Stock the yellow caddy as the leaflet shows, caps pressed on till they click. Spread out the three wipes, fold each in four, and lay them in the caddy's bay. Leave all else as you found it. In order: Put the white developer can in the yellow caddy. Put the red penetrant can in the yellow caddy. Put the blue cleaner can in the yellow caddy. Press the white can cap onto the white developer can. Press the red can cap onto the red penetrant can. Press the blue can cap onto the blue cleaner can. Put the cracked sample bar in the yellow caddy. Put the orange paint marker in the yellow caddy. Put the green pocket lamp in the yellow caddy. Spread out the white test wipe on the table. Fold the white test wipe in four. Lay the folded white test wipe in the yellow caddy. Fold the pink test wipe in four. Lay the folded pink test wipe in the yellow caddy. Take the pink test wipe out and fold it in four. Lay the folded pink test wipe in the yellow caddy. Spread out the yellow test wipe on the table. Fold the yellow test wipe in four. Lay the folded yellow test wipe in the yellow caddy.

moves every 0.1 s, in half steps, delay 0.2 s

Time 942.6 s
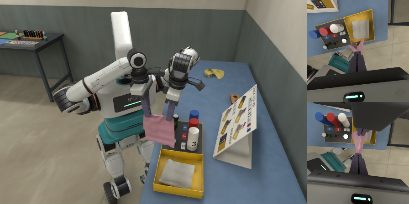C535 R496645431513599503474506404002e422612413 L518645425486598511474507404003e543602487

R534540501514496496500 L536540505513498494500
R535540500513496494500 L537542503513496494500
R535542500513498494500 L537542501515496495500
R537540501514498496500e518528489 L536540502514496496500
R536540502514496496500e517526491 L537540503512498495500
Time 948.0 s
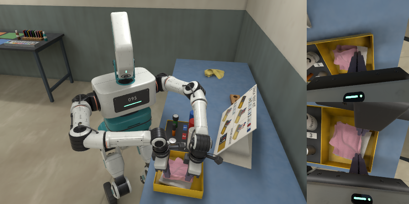C535 R516713405517598506481509402002e429646401 L538713400489599511481509402003e549636467

R498512487495500501500 L498512487496500500500
R498510487495500501500 L498510487496500500500
R499506490 L499506490
R499504495 L499504495497500501500
hold
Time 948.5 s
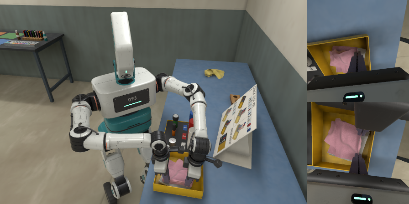C535 R515716401516599501481504402002e430647401 L538716396489599507481504402003e548638466

R500500500498500499500
hold
hold
hold
hold
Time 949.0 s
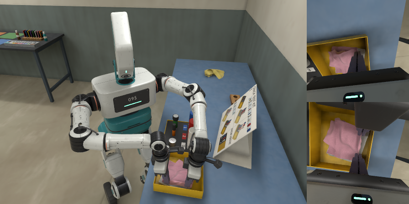C535 R515716400516599500481503402002e429647400 L538716396489599506481503402003e549638466

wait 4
R501496503 L501496503
R500488507 L501490505
R502480513 L503480511
R502474517502500501500 L504472516502500501500
R502470520 L504470521
R504468521 L504468521
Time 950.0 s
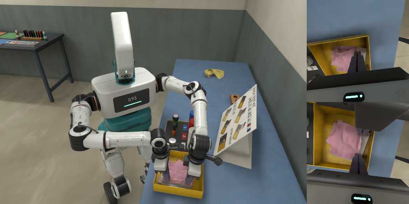C535 R515712403516599501481504402002e430645401 L538712398489599506481504402003e551635468

R503466523502500501500 L504466521
R503466523 L503464523503500499500
R503464523 L503464523
R504460521 L504462521
R504458521 L504458521
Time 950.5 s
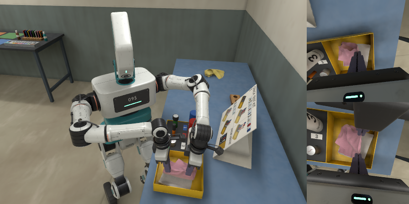C535 R516703409516599502481505402002e431640402 L539703404489599507481505402003e554627474

R501458522e504470509 L503456523500500500500
R503458523 L504456521
R504458521498500499500 L504458521497500501500
R502458520 L504458521
R501456522499502502500 L502456520500502500500
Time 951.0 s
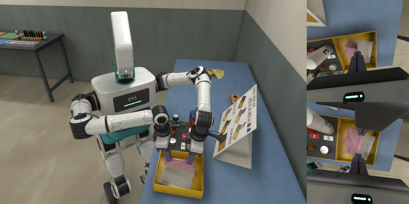C535 R517691414516599501481504402002e432633405 L540691410489599506481504402003e557620481

R499454518499504502500 L498454515500504500500
R496452514497506501500 L495454509499508502500
R493450512497510501500 L489450503497512501500
R489448510497514501500 L487448499497514501500
R489450507497516501500 L486448496497514501500e474480497
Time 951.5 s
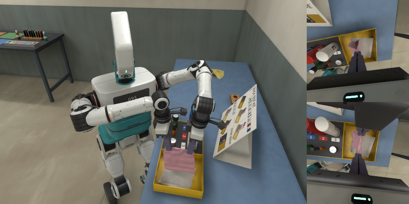C535 R517678419515599498476502403002e434626408 L539678413488599505475502403003e557615484

R489454507497516501500 L484454495497516501500e474484494
R488462505499516502500 L483462493498518499500e478492490
R488470505499518502500 L482472492500518500500
R489482503499520502500 L481484489500520500500
R490492501500522500500 L479492488499522502500
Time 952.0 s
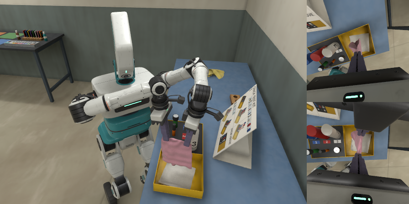C535 R514667421514599494460500408002e433619412 L534667412489599505460500408003e551612482

R491496499500522500500 L480496486500522500500
R490498501502522501500 L480496486500522500500
R490498501502522501500 L478496487500522500500
R488496500500522500500e492486507 L479498488500520500500
R488496500500522500500 L480498486502522501500
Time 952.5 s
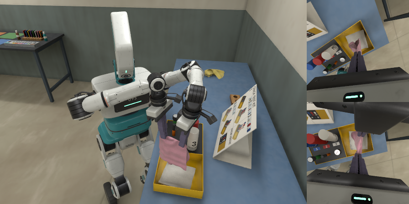C535 R511665421512599492442500418002e431617413 L529665408490599507442500419003e545614476

R490496501500522500500 L479496485501522503500
R491496499502522501500 L480496486500522500500
R490496501502522501500 L481496489500522500500
R490498501501520503500 L482498487500520500500
R491498499499516502500 L484498488500516500500
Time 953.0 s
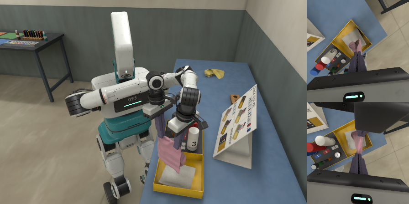C535 R508664421510599490426500432002e430614414 L523664405491599510426500433003e536617470

R495498501500512500500 L488498493500512500500
L495498497500508500500
R499500502500502500500
R500500500
hold
